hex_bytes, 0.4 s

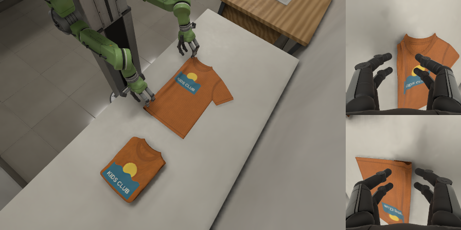R -84 748 373, 30 93 -22, -75 37 55, 50, tips 19 -33 146, 18 33 146, -18 33 146, -18 -33 146. L 156 750 698, 29 93 -21, 75 -35 -56, 49, tips 18 33 146, 18 -33 147, -18 -33 147, -18 33 146. Base. Camera 1622, 7 93 36, 100 -8 0

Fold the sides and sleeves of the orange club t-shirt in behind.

7FC5798676ED7FE8029AD800800800800800800800800800800800800800A8A8619108008019C2800800800800800800800800800800800800800800800
